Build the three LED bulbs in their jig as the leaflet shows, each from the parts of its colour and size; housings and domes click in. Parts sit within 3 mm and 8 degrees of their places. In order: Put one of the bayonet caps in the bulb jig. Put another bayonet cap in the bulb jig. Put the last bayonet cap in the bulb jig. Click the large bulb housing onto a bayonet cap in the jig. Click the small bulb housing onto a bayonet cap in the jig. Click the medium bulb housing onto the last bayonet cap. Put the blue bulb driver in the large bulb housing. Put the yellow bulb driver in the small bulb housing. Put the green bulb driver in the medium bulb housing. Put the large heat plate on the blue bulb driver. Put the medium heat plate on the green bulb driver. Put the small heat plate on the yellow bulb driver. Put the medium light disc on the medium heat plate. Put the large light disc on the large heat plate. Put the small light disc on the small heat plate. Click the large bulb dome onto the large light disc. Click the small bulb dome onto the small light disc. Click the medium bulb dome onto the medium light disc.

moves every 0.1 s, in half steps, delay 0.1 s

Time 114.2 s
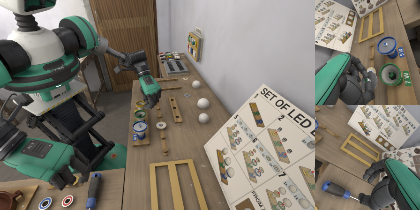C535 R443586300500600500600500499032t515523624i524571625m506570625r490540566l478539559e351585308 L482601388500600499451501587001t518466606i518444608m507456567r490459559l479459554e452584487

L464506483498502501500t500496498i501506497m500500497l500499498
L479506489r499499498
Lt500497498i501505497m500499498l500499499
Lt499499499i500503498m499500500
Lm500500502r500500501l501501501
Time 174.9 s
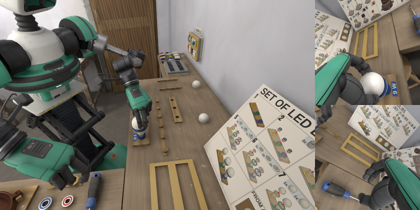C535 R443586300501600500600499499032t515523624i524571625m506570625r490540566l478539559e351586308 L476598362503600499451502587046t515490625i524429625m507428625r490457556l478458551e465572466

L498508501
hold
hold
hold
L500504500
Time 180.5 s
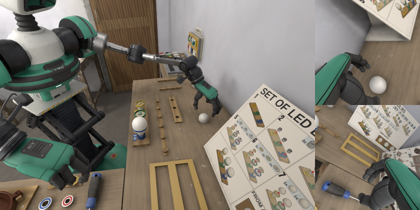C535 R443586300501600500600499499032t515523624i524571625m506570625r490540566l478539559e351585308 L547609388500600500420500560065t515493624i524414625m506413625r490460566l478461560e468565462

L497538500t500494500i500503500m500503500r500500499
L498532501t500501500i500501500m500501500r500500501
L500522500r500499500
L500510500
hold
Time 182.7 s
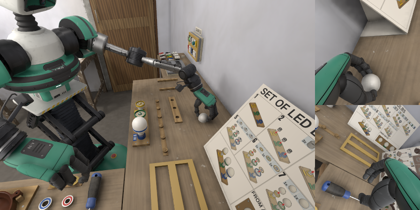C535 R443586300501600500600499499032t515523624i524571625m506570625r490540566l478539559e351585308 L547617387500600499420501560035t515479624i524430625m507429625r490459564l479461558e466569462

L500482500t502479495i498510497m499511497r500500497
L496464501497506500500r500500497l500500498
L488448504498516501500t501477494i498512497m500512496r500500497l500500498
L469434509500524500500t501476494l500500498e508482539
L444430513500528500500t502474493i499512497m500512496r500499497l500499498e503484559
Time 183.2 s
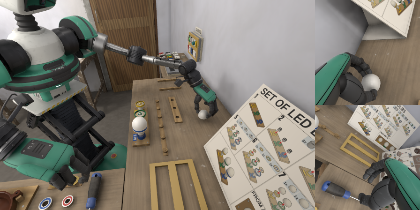C535 R443586300500600500600500499032t515523624i524571625m506570625r490540566l478539559e351585308 L546611388500600498423501564034t515479624i523431625m506430625r490460560l479461554e467567464

L421436519500528500500t502471492i499513497m500513496l500499498
L408446521498528501500t502469490i499515496m499515495
L397462524500528503500i498515496r499499499l500499499
L394470524500528503500l500499499
L392478524500528503500
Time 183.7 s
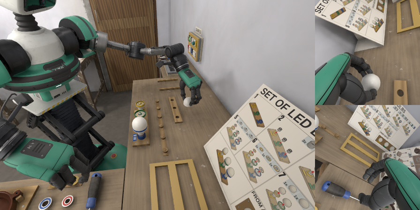C535 R443586300501600500600499499032t515523624i524571625m506570625r490540566l478539559e351585308 L525596392501600498441502581032t515478624i524431625m506429625r490458557l479459552e465566482

L392484524500528503500t503471491r500499499
L390492525500528503500
L390496525500526503500e474484558
L392502524502526503500e474480558
L392506524501528502500
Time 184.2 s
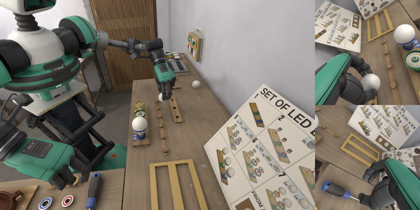C535 R443586300501600500600499499032t515523624i524571625m506570625r490540566l478539559e351585308 L497592399501600498462503593032t515478624i524431625m505430625r490457556l478459551e458564499

L400512522500528503500
L415514518500528503500
L437516514500524503500
L459516509500520503500
L477512506500512503500
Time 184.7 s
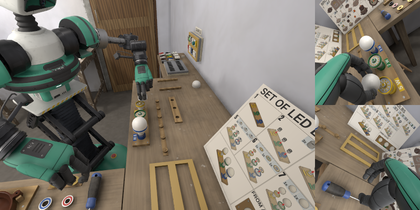C535 R443586300501600500600499499032t515523624i524571625m506570625r490540566l478539559e351586308 L475595404500600498484502599032t515478624i524431625m505430625r490457556l478459551e452560510

hold
hold
hold
L500502500502500499500
L499506498503500495500t502471490
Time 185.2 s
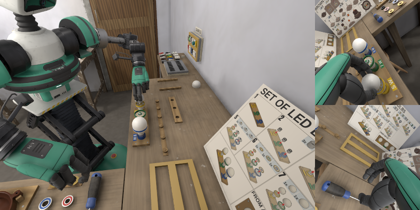C535 R443586300501600500600499499032t515523624i524571625m506570625r490540566l478539559e351586308 L471597405499600498491502600032t515478624i524431625m505430625r490457556l478459551e451559511

L498510497505500493500
L498510497
L499510498
L500510500
L501510502
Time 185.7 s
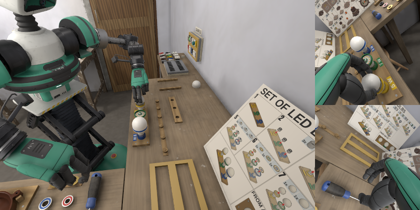C535 R443586300501600500600499499032t515523624i524571625m506570625r490540566l478539559e351586308 L471599405502600500491500600032t515478624i524431625m505429625r490457556l478459551e451560510

L500510500
L500510500
L498510501
L498508501
L500504500
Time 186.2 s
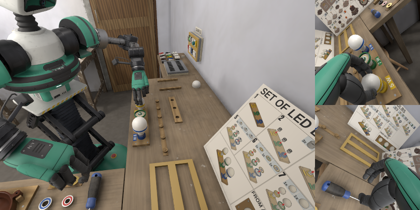C535 R443586300501600500600499499032t515523624i524571625m506570625r490540566l478539559e351586308 L471602405502600500491500600032t515478624i524431625m505429625r490457556l478459551e451561510

L500500500t501471491m501515494
hold
hold
hold
hold
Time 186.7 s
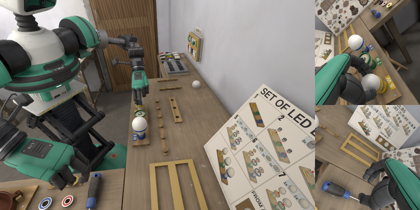C535 R443586300500600500600499499032t515523624i524571625m506570625r490540566l478539559e351586308 L471602405502600500491500600032t514478624i524431625m507429625r490457556l478459551e451561510

hold
hold
L501506502
L500512500
L500516500
L501518502
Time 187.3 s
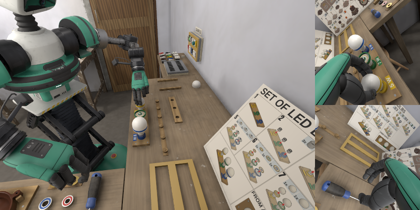C535 R443585300501600500600499499032t515523624i524571625m506570625r490540566l478539559e351585308 L471602404502600500491500600032t514478624i524432625m507429625r490457556l478459551e451561510

L501520502
L501520502t504470491m499515495
L501522502
hold
hold
L503506500t503478495i499510498m499511497
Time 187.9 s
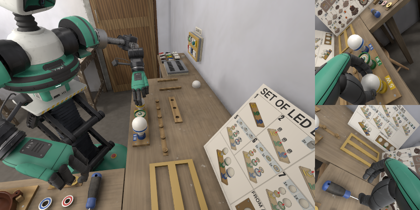C535 R443585300501600500600499499032t515523624i524571625m506570625r490540566l478539559e351586308 L471603404503600500491501600032t514478624i524432625m506430624r490457556l478459551e451562510

L501508502t501494499i500503499m500503499
L500508500t500501500i500499500m500499500
L498504501t500501500i500499500
L500502500t500501500i500498500m500498500
Lt500501500i500498500m500498500
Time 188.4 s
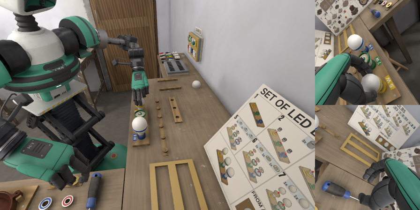C535 R443586300501600500600499499032t515523624i524571625m506570625r490540566l478539559e351586308 L471602404502600500491500600037t514481624i524430625m506428625r490457556l478459551e451562510

Lt500505500i499492500m500493500r500501502l500501501
L500500500t501509500i499487500m500488500r500501504l500501503
Li499490500m500492500
Lt501503500i500496500m500497500r500501506l501501505
L500496500t500501500i500499500m500500501
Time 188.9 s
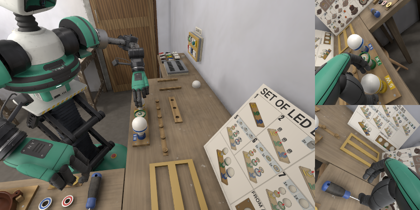C535 R443586300501600500600499499032t515523624i524571625m506570625r490540566l478539559e351586308 L471603404502600500491500600057t515490624i523418625m506417625r490458560l478460554e451562510

L500486500t500504500i500495500m500495500r500501505l500500503
L501472502m500495500r500500502l500500502
L502452503m500496500r500500502l500500502
L512440509
L542450531500492500500
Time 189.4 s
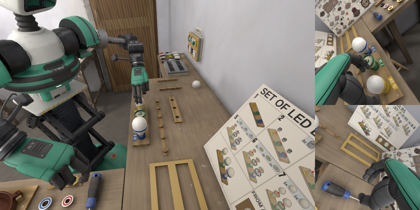C535 R443586300501600500600499499032t515523624i524571625m506570625r490540566l478539559e351586308 L471597405502600500491500600065t515493624i523413625m506413625r490459565l478460558e451560510

L572470556500482500500l501501501
L588486571501476502500
L591494574500476500500
L592500573498476501500
L591504571500476500500
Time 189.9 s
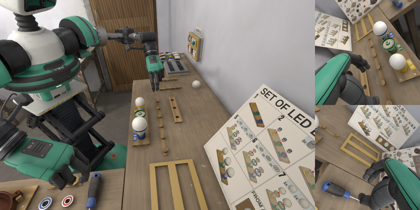C535 R443586300501600500600499499032t515523624i524571625m506570625r490540566l478539559e351586308 L491589420502600500474500597066t515494624i523413625m506412625r490460566l479461560e448552517

L591506571500476500500
L589510572500476500500
L589512572500476500500
L590514569500476500500
L590516569500474500500
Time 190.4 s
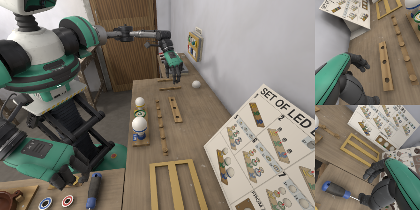C535 R443586300501600500600499499032t515523624i524571625m506570625r490540566l478539559e351586308 L515592439500600500454500589066t515494624i523413625m506412625r490460566l479461560e445549520

L590518569502474499500
L588520571502476499500
L587524569500476500500e522518476
L587530569500476500500
L585534566500476497500
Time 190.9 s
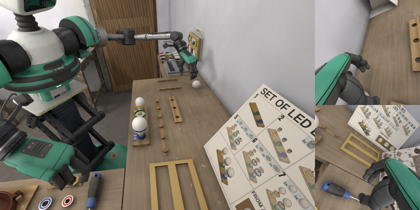C535 R443586300501600500600499499032t515523624i524571625m506570625r490540566l478539559e351586308 L538597457499600499435500576066t515494624i523413625m506412625r490460566l479461560e449553515

L570538554502476499500
L556536543502476499500
L539530528502480499500
L524522517500486497500
L512512506
